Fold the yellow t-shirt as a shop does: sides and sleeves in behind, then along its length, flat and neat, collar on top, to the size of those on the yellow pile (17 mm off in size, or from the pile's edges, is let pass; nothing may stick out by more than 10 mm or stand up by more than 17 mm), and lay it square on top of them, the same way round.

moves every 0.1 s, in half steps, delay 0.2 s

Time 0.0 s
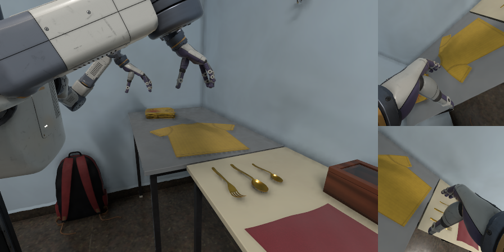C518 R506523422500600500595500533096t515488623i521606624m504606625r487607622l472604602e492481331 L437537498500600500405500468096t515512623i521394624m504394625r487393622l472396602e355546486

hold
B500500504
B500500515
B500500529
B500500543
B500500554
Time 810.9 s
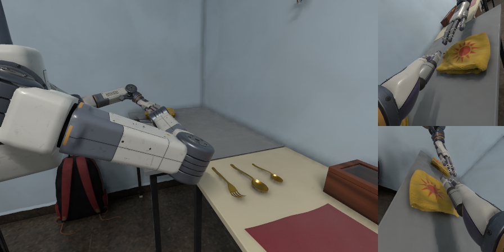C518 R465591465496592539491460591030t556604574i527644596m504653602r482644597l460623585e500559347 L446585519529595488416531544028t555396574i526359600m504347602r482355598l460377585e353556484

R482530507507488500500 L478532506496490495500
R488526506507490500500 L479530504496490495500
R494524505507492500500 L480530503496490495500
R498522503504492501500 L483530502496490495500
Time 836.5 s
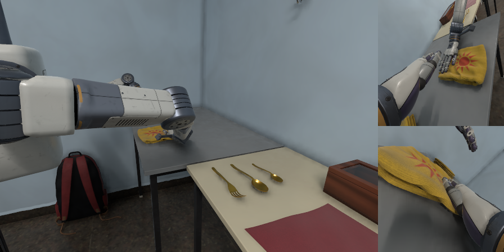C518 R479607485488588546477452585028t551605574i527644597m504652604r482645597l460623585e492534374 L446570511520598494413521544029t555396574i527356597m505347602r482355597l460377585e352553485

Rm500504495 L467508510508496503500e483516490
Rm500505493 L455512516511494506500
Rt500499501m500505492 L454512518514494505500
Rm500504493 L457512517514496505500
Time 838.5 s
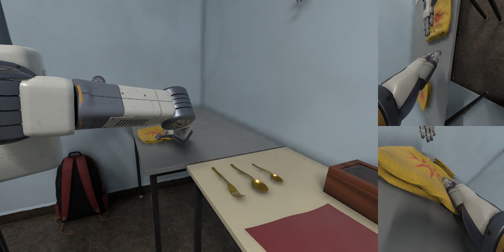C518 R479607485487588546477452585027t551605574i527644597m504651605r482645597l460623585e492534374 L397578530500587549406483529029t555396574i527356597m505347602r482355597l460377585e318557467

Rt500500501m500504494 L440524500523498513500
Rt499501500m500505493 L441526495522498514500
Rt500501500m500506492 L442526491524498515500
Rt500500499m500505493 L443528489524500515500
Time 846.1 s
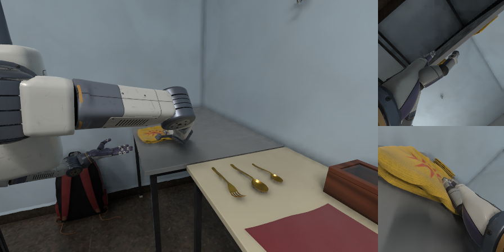C518 R479607485488588546477452585028t551605574i527644597m505653603r482645597l460623585e492534374 L408589471546417532432444454070t594433577i534354593m506343598r477352593l451376581e325587379

Rt499500500m500504495 Lt506508496
Rt500499501m500505494 Lt505506496
Rm500505493
Rm500500499 Lt502502498
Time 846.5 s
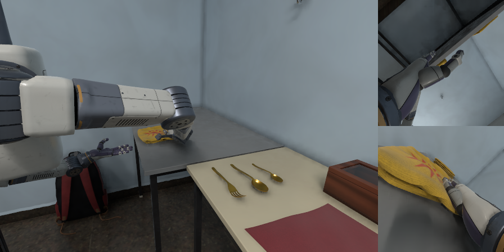C518 R479607485487588546477453585027t550605574i527644597m504651605r482645597l460623585e492534374 L408589471546417532432444454080t602444572i534354593m506343598r477352593l451376581e325587379

Lt501501498
Lt501501499
Rm500504494 Lt501501499
Rt501500500m500505493 Lt501501499
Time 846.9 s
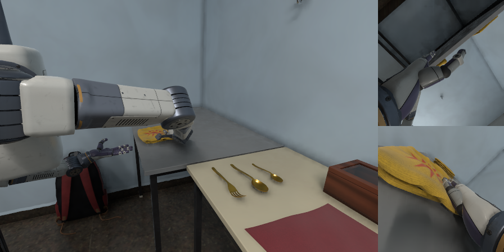C518 R479607485487588546477453585027t550605574i527644597m504649607r482645597l460623585e492534374 L408589471546417532432444454082t604446569i534354593m506343598r477352593l451376581e325587379

Rm500505492 Lt498493500i498500500
Rm500504494 Lt485474503i496500501m499501502r501500500l501500501
Rm500499500 Lt469460505i494500500m499502503r503502502l504501502
Rm500499500 Lt456458504i495499499m499503504r504503503l507500502
Rm500499500 Lt463472502i496501501m499502502r504503503l507499500
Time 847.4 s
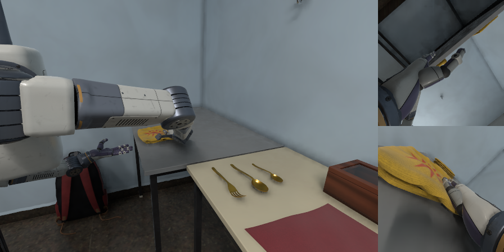C518 R479607485487588546477453585028t551605574i527644597m504652604r482645597l460623585e492534374 L408589471546417532432444454075t602439570i533355595m506343598r478352593l451376581e325587379

Rm500504494 Lt481488500i498502503m499502501l505498498
Rm500505493 Lt492496500r501500501
Rm500506492 Lt496498500l501499498
Rm500504493 Lt496498501l500499499
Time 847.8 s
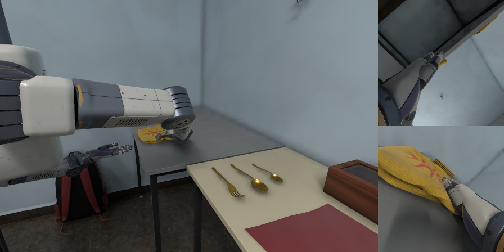C518 R479607485487588546477452585027t551605574i527644597m504650606r482645597l460623585e492534374 L408589471546417532432444454032t560398574i527355596m504347602r482355597l460377586e325587379

Rm500500499 Lt497499501
hold
R497506500m500499500 L502502501m500500501l499498497
Rm500504495 L506502502
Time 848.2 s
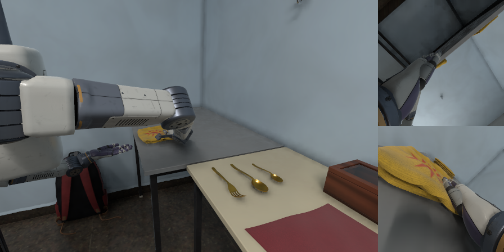C518 R479607485487588546477453585027t551605574i527644597m504651606r482645597l460623585e492534374 L408589471546417532432444454029t556396574i527356597m504347602r482355597l460377585e325587379

R493506500m500505493 L512502504500500503500
R488506499m500505493e506520489 L515502506l500499498
R484506498500502500500m500501498e508524483 L520502507499500502500
R481506496m500499500 L524504508l500499498
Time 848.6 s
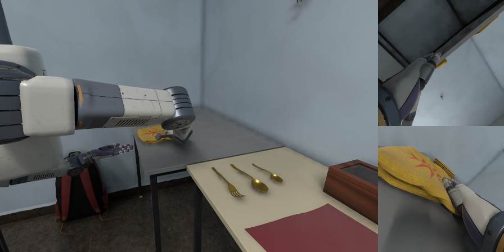C518 R478607485487588546477453585027t550605574i527644597m504651605r482645597l460623585e492535373 L410589471547418532432443453029t555396575i527356597m504347602r482355597l460377585e326588380

R479506494501502498500 L527504511499500502500l500499499
R476508495501502498500m500504495 L529506512l500498498
R475508493501502498500m501505493 L533504513499502502500m500500499
R474506495501502498500m501506492 L536504512498500503500l500498498
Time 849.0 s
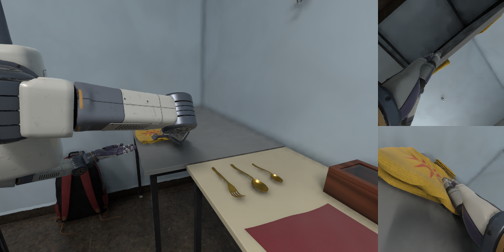C518 R475607484488588546479452585026t550605574i527644597m504649607r482645597l460623585e494537371 L414590473548418532433442454029t555396575i527356597m504347602r482355597l460378586e328590382

R472506494501502498500m501505492 L538500513498500503500
R472506494t501500500m500500499 L538500513498500503500
R472506494500502500500 L538498513l500501500
R474506495498504499500 L536500515499500502500l500501501
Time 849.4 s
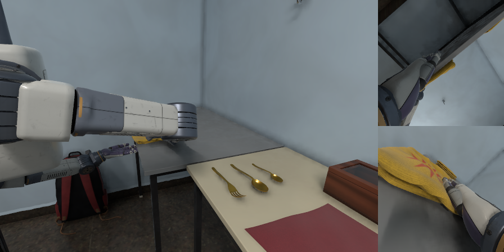C518 R469607483489588547481452586028t550605574i527644597m505653603r482645597l460623585e495544367 L423590476549419533433441455029t555396575i527356597m504347602r482355597l460376584e333594386

R475506493m500504495 L535500514498500503500l500501501
R476506495501502498500t501499500m500504494 L532498511
R479506494501502498500m501505493 L530498510l500501501
R481506496501502498500m501501497 L526498509499500502500
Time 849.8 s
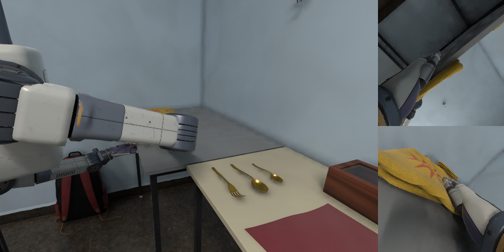C518 R464607481490588546482453586027t550606574i527644597m504651606r482645597l460623585e494550364 L430590479551421534434439455029t555396575i527356597m504347602r482355597l460377584e338597390

R485506496t500500501m500500499 L521500508
R487506498t499501500m500499500 L515500506499500502500
R491506498501502498500m500503495 L511502506
R493506500t502499500m500505493 L508500503
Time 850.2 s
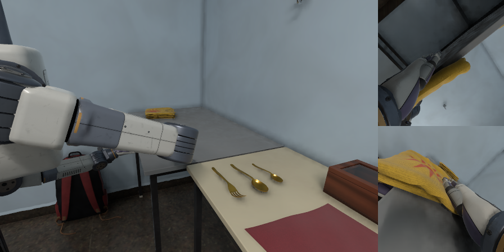C518 R461607481490588547483452586026t550605574i527644597m504650606r482645597l460623585e494554362 L436590480551421534435439456029t555396575i527356597m504347602r482355597l460377585e341598392

Rm500505492
Rt503498501m500505493
Rt502499501m500500499
Rt500500501
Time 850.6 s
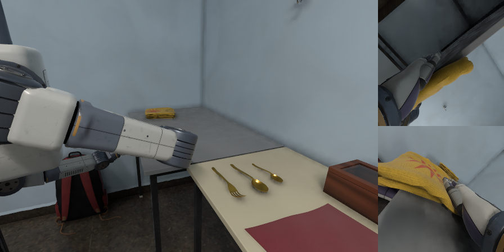C518 R460607480491588547484452586027t550606574i527644597m504652604r482645597l460623585e493556361 L437590481551421535435438456029t555396575i527356597m504347602r482355597l460377585e342599393

Rm500499500
R500506500t500499500m500503495
Rm501505494
R500506500498500499500t501499500m501505493
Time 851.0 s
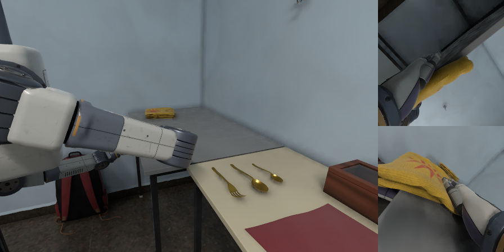C518 R459607480491588547484452586026t551605574i527644597m504649607r482645597l460623585e493556361 L437590481551421535435438456029t555396575i527356597m504347602r482355597l460377585e341599393

R500506500t500501500
Rm500500499
Rt499500500m500499500
Rt500499501
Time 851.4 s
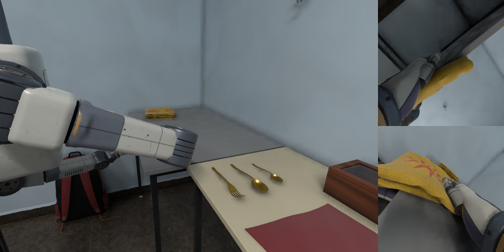C518 R460607480491588547484453587027t551605574i527644597m505652604r482645597l460623585e493555362 L437590481551421535435438456029t555396575i527356597m504347602r482355597l460377585e341599393

Rt502498501m500500499
Rm500505493
Rt501499500m500506492
R498506499t499500500m499506491
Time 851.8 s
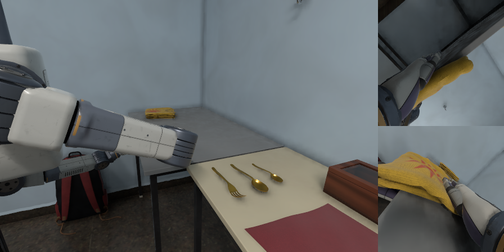C518 R460607480491588547484452586027t550605574i527644597m505649607r482645597l460623585e493556362 L437590481551421535435438456029t555396575i527356597m504347602r482355597l460377585e341599393

R496506499t501500500m500501497 L497500500
R494506498m500500499 L494500498
R491506498m500499500 L491498498
R488506496t500501500m500499500 L490498497
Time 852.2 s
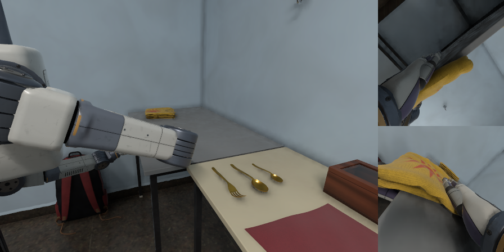C518 R459607480491588547484453587028t550605574i527644597m504651605r482645597l460623585e493556362 L436590481551421535435438456029t555396575i527356597m504347602r482355597l460377585e341599393

R484506495t501500500m500504494 L485498496
R482506494m500505493 L482498494
R478506493t500499500m501506492 L480496493
R478506493t502499500m501501496 L479496494
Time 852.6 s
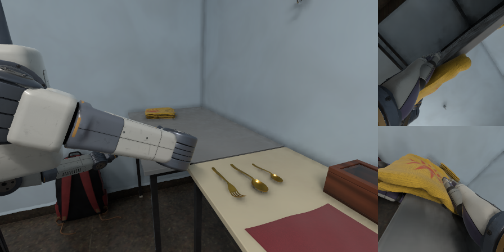C518 R456607479491588547484452586026t551606574i527644597m504650606r482645597l460623585e492559361 L434589480552422535435438456029t555396575i527356597m504347602r482355597l460377585e338597391

R476506492m500500499 L476496495
R474506491t502499501m500500499 L475494493
R473506489 L473494489
R470506490 L473496489e472486491
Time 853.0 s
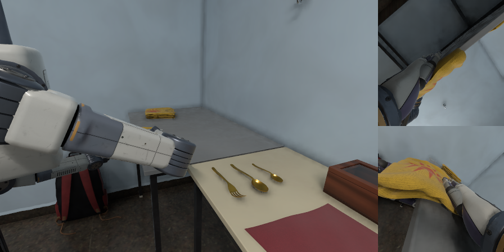C518 R452607478491588547484452587028t551605574i527644597m504652603r482645597l460623585e491562359 L429588478551422535435438456029t555396575i527356597m504347602r482355597l460377585e335595389

R472506491t500499500 L472496491e473486492
R470506490 L473496492
R470506490t501500500 L473494492
R472506491t499501500 L474494491
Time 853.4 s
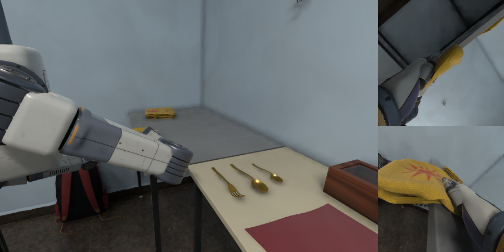C518 R446608476491588547484453587029t550605574i527644597m504653602r482645597l460623585e488566358 L423587476552422535435438456029t555396575i527356597m504347602r482355597l460377585e329592387

R474506491t499501500 L476496492
R476506492t501499500 L478496493
R478506493t502499500 L478496493
R479504494 L479496494
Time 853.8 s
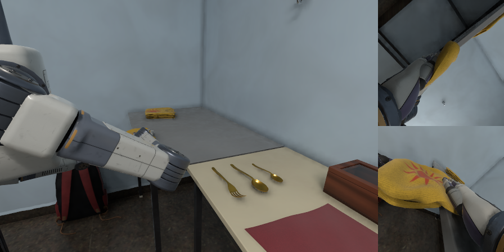C518 R440608474491588547484453587028t549606574i527644597m504653602r482645597l460623585e486570357 L417586474552422535435438456029t555396575i527356597m504347602r482355597l460377585e325589384

R482502494t499500500 L484496495
R486502495 L488498496
R490500497 L490498497
R491500498t501500500 L492498497
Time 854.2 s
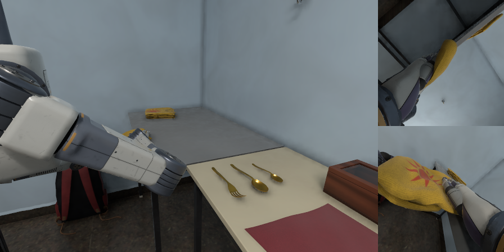C518 R436608472491588546484453587029t551605574i527644597m504653602r482645597l460623585e484572356 L414585473552422535435438456029t555396575i527356597m504347602r482355597l460377585e323588382

R494500498t502500501
Rt505499501 L497500500
R500502500
Rt503499500
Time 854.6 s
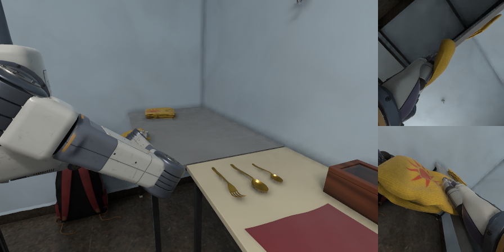C518 R435608472491588547484452586029t552605574i527644597m504653602r482645597l460623585e483573356 L412585472551422535435438456029t555396575i527356597m504347602r482355597l460377585e322587381

hold
Rt501500500
Rt501500500
Rt501500500
L501498498
Rt501500500i500499500
Rt499500500
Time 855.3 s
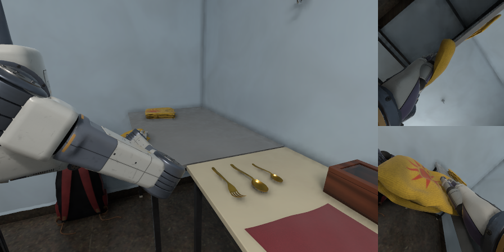C518 R435608472491588547484452586030t557603575i527644597m504653602r482645597l460623585e483573356 L412585473551422535435438456029t555396575i527356597m504347602r482355597l460377585e322587381

hold
Rt499501500
hold
R500496500
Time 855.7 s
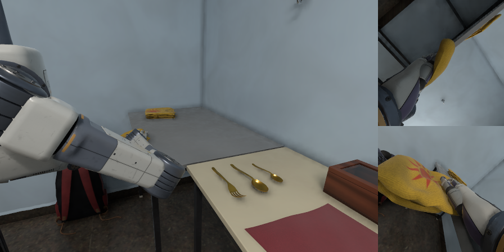C518 R435608472491588547484452586030t556603575i527643597m504653602r482645597l460623585e483573356 L412584472551421535435438456029t555396575i527356597m504347602r482355597l460377585e322586381

R498484499t497501500 L498500499
R498474499t495502500
R497472498497500500500 L497498500501500498500
R495472496t501500500i500501500 L497496500502500497500
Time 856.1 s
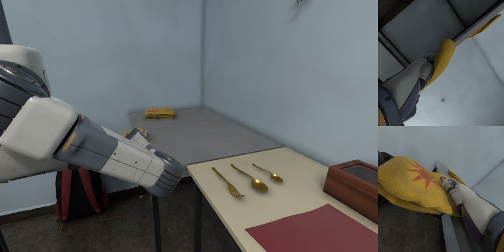C518 R435607472491588547484453586030t556604574i527643597m504653602r482645597l460623585e484573356 L412585472551422535435438456029t555396575i527356597m504347602r482355597l460377585e322586381

R494474498498500499500t501500500 L497496498501500496500
R494476498497500498500 L495496496502500494500
R494476498t501500500 L495494496505500494500
R492476497497500500500t502499500 L494492498505500494500
